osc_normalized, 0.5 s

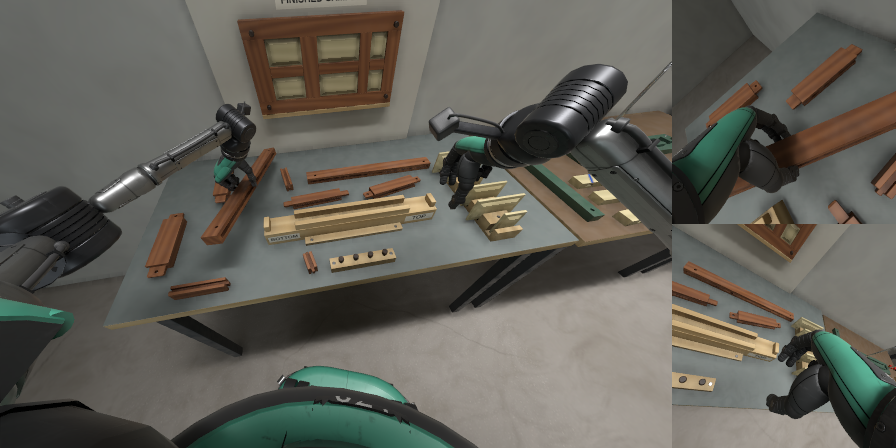R 474 -145 1021, 1 0 -100, 100 2 1, 50, tips 15 14 124, 24 78 125, 6 79 125, -10 40 66, -21 39 60. L 580 376 875, 18 -18 -97, 16 -96 21, 36, tips 15 -21 124, 23 -72 125, 7 -72 125, -10 -42 56, -22 -42 51. Base. Head 10 46. Camera 121 14 1318, 62 12 -78, 17 -99 -2

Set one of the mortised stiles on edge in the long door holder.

[0.032, 0.516, -0.012, 0.136, -0.197, 0.359, 0.04, 0.000, -0.006, 0.001, 0.000, 0.000, 0.000, 0.000, 0.000, 0.000, 0.000, 0.000, 0.000, 0.000, 0.000, 0.000, -0.150, -0.323, 0.247, -0.431, 0.106, -0.358, 0.56, 0.000, 0.000, 0.000, 0.000, 0.000, 0.000, 0.000, 0.000, 0.000, 0.000, 0.000, 0.000, 0.000, 0.000, 0.000, 0.000, 0.000, 0.000, 0.000, 0.000]
